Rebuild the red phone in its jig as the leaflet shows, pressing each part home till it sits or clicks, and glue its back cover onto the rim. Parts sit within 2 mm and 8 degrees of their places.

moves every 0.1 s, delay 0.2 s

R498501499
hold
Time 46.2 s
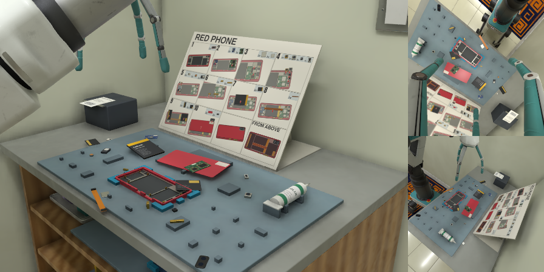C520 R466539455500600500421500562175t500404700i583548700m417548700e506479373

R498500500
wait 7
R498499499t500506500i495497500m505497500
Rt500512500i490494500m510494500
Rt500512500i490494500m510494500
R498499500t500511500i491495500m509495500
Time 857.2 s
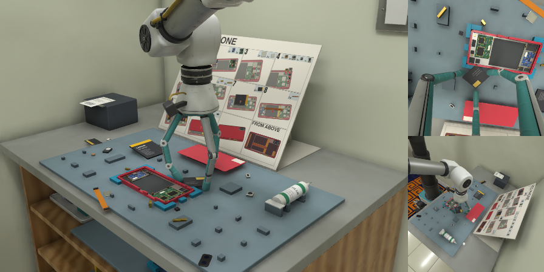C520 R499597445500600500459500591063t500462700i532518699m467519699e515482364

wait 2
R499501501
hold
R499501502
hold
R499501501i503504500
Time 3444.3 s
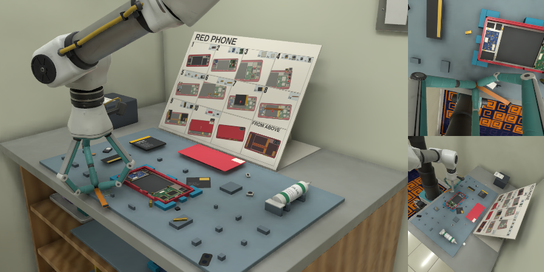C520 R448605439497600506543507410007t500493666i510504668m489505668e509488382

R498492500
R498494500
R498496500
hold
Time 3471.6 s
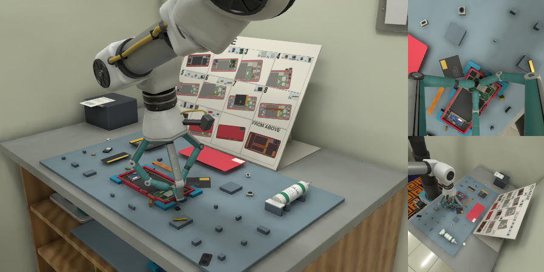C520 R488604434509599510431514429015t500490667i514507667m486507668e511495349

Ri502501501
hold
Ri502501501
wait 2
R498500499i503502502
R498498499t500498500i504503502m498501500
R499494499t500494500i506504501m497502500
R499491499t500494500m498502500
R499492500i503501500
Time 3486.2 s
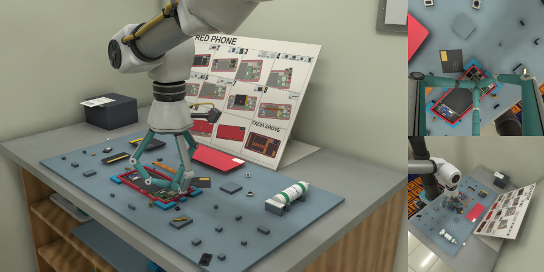C520 R487602433500600499448499415003t500492665i507504665m493504666e513491354

R499504500
R499505500
R498505500m499500500
hold
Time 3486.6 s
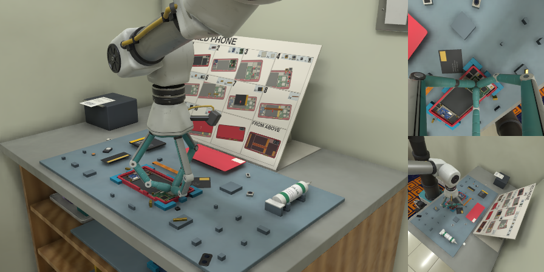C520 R487603433500600500448500415005t500491668i508505668m493505668e513491353

R498502499
R498501499500503500500t500499500
R498501499500505500500
R498501499500505500500
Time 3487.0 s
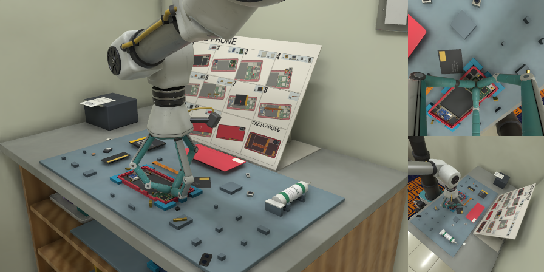C520 R487604433500600500448500415005t500491668i508505668m492505668e512492354

R499502499
R499504500
R499507500
R498510500
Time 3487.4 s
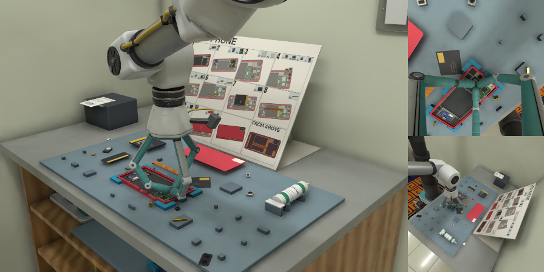C520 R487604433500600500444500417006t500491667i508505668m492505668e512492353

R498512499
Rt500498502i501500501
Rt500497503i502499502
Rt500499502i500499501m501499501
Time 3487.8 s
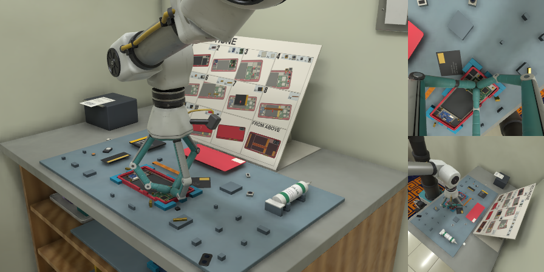C520 R487605433500600500444501417004t500492665i507505666m492505666e512493354

Rt500501500i497497499m503497499
hold
hold
hold
R498508497
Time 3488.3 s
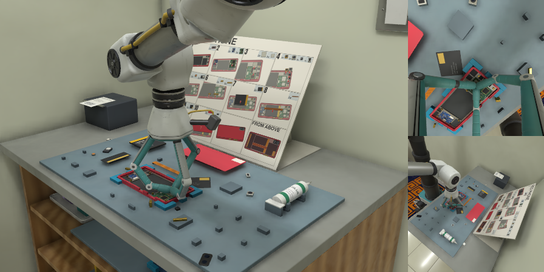C520 R487605433500600500444501417000t500493664i505504664m494504664e512493354

R498506497
R498502497t500497502i502501502m498500501
R498497498t500492503i508504503m493504502
R498491498t500488504i511506504m490506503
R498486499t500489504i511506504m491506503
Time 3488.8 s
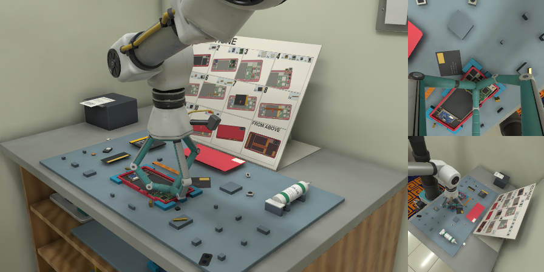C520 R487605433500600500444500417001t500492664i505503664m493503665e512493354

R498485500t500494501i506503501m495503501
R498488500t500499500i502501500
hold
hold
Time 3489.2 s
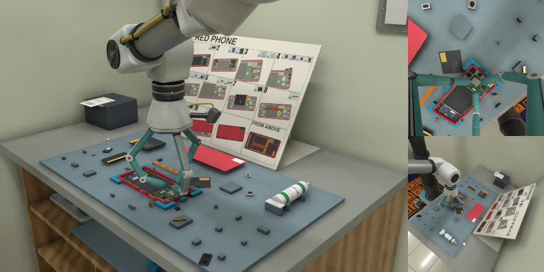C520 R487601433500600500444500417027t500480668i517510668m483510667e513491353

hold
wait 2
R497500497498502501500t500496500i503502500m497502500
R494501495496503503500
R491502490492505506500
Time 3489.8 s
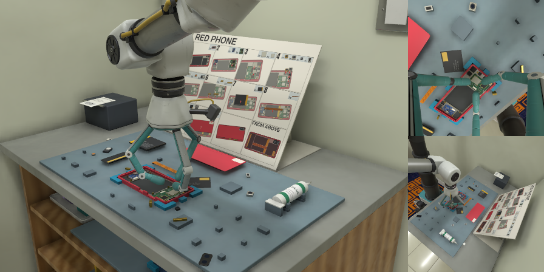C520 R487600433500600500444500417027t500481667i517510668m483510667e513490352

R488504487489507509500
R487503486488507509500
R487503488489507508500
R490502491491505506500
